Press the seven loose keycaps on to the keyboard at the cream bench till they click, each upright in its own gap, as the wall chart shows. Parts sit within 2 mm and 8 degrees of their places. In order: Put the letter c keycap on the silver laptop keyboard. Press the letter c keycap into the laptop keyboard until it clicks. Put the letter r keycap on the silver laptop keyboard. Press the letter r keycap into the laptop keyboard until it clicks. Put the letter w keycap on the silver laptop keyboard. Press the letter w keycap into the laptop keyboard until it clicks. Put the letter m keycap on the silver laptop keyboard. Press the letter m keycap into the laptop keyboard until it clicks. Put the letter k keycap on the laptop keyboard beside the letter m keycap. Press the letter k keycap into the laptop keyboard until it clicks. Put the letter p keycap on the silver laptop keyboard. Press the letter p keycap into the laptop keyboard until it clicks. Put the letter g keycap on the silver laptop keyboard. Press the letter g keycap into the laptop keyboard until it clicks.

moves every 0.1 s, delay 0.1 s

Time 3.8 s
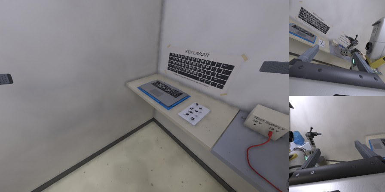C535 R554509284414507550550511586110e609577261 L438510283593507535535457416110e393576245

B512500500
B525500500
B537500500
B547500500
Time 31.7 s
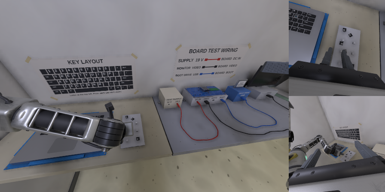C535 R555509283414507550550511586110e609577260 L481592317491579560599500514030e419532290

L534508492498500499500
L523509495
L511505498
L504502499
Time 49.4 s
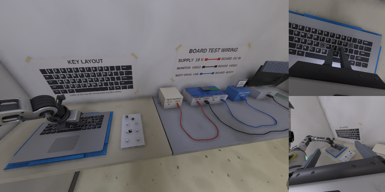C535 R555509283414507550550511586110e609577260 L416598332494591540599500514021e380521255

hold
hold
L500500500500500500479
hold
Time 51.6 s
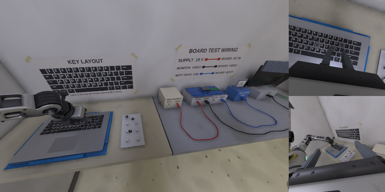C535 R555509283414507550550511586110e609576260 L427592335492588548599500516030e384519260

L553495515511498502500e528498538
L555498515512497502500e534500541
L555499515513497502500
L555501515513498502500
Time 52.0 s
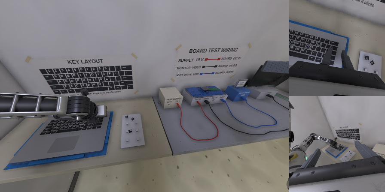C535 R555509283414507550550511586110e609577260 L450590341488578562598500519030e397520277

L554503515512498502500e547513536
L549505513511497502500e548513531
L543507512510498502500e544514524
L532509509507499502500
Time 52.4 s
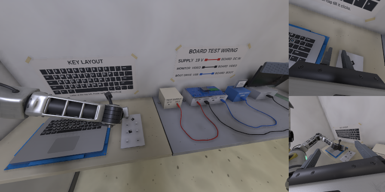C535 R555509283414507550550511586110e608577260 L471593346483566573597500523030e417526290

L521510506505499501500
L511507502
L503503500501500500500
hold
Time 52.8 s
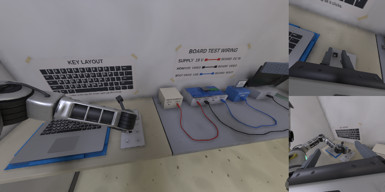C535 R555509283414507550550511586110e609577260 L477596348482563576597500524030e424530292

hold
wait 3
L500504500
L500508501
L500509500
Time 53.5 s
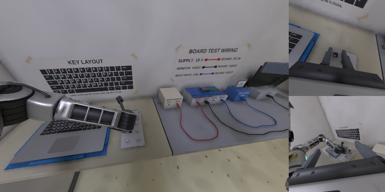C535 R555509283414507550550511586110e609577260 L477597348482563576597500524030e424531292

L499506500
hold
L500501500500500500483
hold
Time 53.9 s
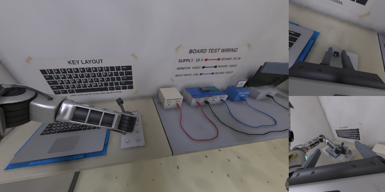C535 R555509283414507550550511586110e609577260 L477599348482563576597500524015e424532292

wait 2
L500500500500500500497
Le496513498
Le491526495
Le490531493
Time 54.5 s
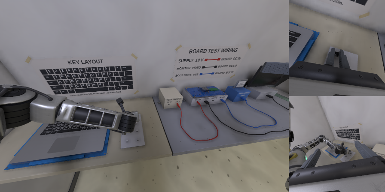C535 R555509283414507550550511586110e609577260 L477598348482563576597500524015e422536291

L500500500e491533491
Le493534490
Le495533489
L499499500e497528490
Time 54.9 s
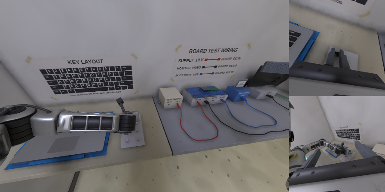C535 R555509283414507550550511586110e609577260 L477598348482563575597500524015e419550287

L500494500e499511496
L499489500e498495501
L495486500500504500500
L489488498500509500500
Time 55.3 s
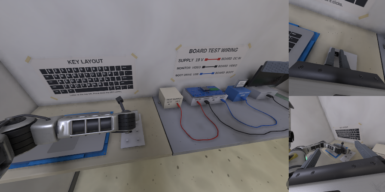C535 R555509283414507550550511586110e609577260 L476595348482563576597500523015e416551286

L482491497500515500500
L476492496500520500500
L472494494500524500500
L470496493500527500500
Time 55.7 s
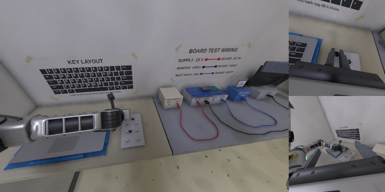C535 R555509283414507550550511586110e609577260 L468591346501563578600500499015e398545276

L469497492499528500500
L469498492499527500500
L472498493500524500500
L475499494500523499500
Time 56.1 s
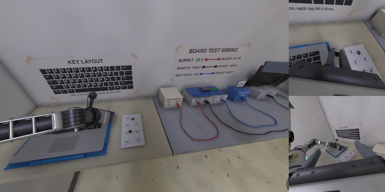C535 R555509283414507550550511586110e609577260 L455590343530564571592500461015e382537259

L480500495500520499500
L484499497501514499500
L487500497500510500500
L488500498500509501500
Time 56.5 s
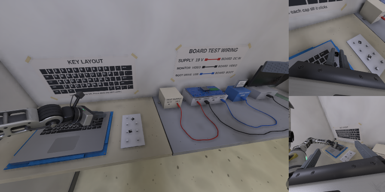C535 R555509283414507550550511586110e609577260 L447590341548563562579500439015e379528254

L489500498500510501500
L489501497500511500500
L484501496500515500500
L478501494500519500500
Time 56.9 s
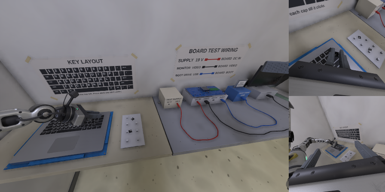C535 R555509283414507550550511586110e609577260 L441590340556563554570500428015e378532251

L474502493500523500500
L472503492500526500500
L471504493500526499500
L472505493500524499500
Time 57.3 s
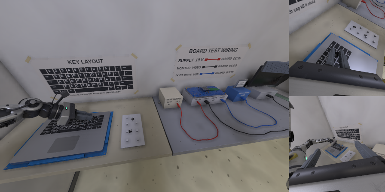C535 R555509283414507550550511586110e609577260 L429591338570563532542500409015e379538252

L477508493500521500500
L483510495500516500500
L490509497500510500500
L495505498
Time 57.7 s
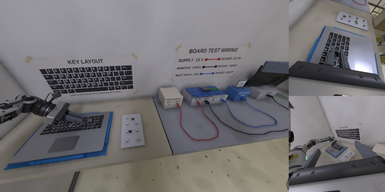C535 R555509283414507550550511586110e609577260 L420594335577562512516500401015e384542259

hold
L500500500500500501500
hold
L500500500
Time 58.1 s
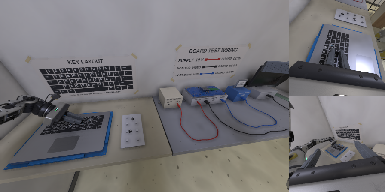C535 R555509283414507550550511586110e609577260 L420595335577563511514500401015e384542260

hold
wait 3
L500504500
L500508500
L501507500
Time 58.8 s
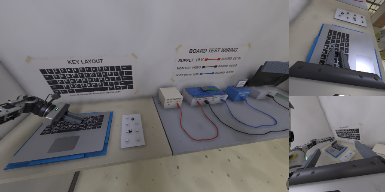C535 R555509283414507550550511586110e609577260 L420596335577563511514500401015e384542260

L501504500500500500506
hold
hold
hold
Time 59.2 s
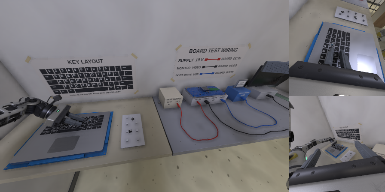C535 R555509283414507550550511586110e609577260 L420598335577563511514500401021e384543260

L499500500
L499498500
L500495500
L500495500
hold
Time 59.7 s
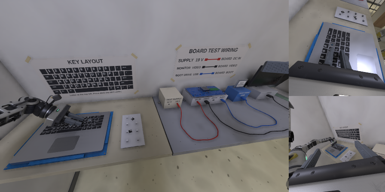C535 R555509283414507550550511586110e609577260 L420596335577563511514500401021e384542260

hold
hold
L500500500500500500479
hold
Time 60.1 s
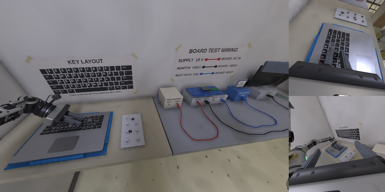C535 R555509283414507550550511586110e609577260 L420596335577563511514500401003e384542260

hold
hold
L500502500
L500506500
L500510500
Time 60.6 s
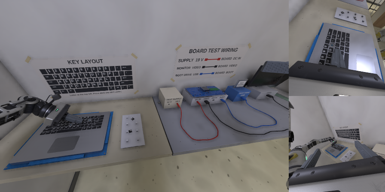C535 R555509283414507550550511586110e609577260 L420597335577563511514500401000e384543260

L500511499
L500513498
hold
L499512498
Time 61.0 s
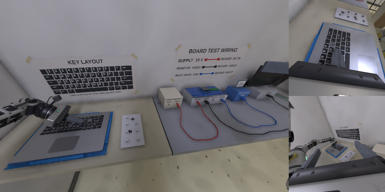C535 R555509283414507550550511586110e608577261 L420598336578562512514501401000e384544261

hold
hold
L499502498
L500493497
L506487498
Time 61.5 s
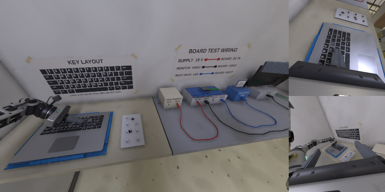C535 R555509283414507550550511586110e609577260 L420598335577562511514500401000e384543260

L513484498500499501530
L524487497500497501500
L535490495500496501500
L543493493500495501500
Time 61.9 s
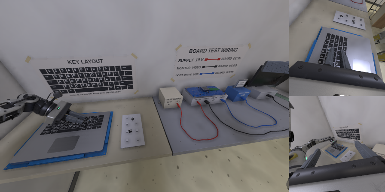C535 R555509283414507550550511586110e609577260 L427592334576564513517500401030e381540256

L548495493500494501500
L550497493500494502500e499492500
L551498492500494502500e502492506
L551500492499494501500e505493511
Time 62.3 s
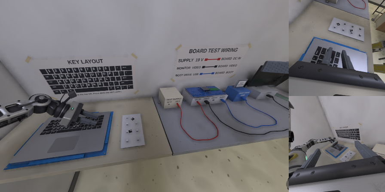C535 R555509283414507550550511586110e609577260 L448590330573566519525500403030e381537256

L550502492499494501500
L550503493500494501500
L550504493500494501500
L546505493499495501500
